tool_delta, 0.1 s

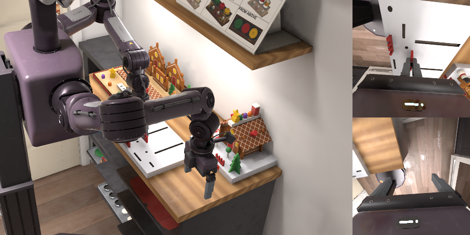R 121 977 1014, 0 100 0, 45 0 -89, 110. L -55 1099 1379, 14 97 -22, 84 0 54, 5. Base. Camera 1169, 3 59 80, 100 -6 0

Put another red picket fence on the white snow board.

R500500500500500500500 L469467509500500500495 B500500500
